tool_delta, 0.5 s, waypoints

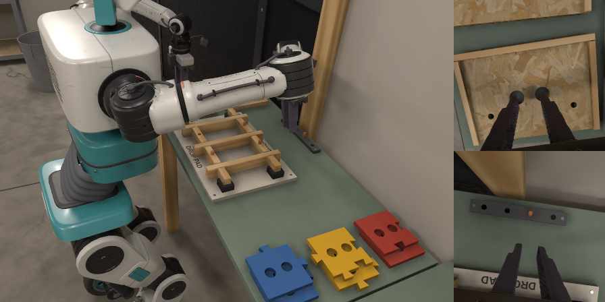R 236 642 998, 17 98 7, 40 0 -92, 26. L -134 674 1240, 0 100 0, 45 0 -89, 37. Base. Camera 707, 3 60 80, 100 -5 0

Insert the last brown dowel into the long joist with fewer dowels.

R564493531501508500500 L500500500500500500500 B500500500
